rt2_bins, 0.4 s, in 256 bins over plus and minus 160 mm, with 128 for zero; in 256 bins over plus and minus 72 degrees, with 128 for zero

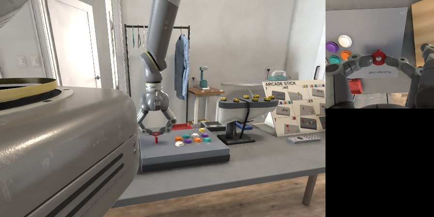R 562 82 103, 0 0 -100, -47 88 0, 26, tips 0 -28 158, 30 100 174, 0 22 160, -30 109 170. Base. Camera 10 -178 377, 89 37 -27, 38 -93 -2

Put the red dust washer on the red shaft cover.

0 128 128 121 128 128 128 237 128 128 128 128 128 128 128 128 128 128 128 128 128 128 128
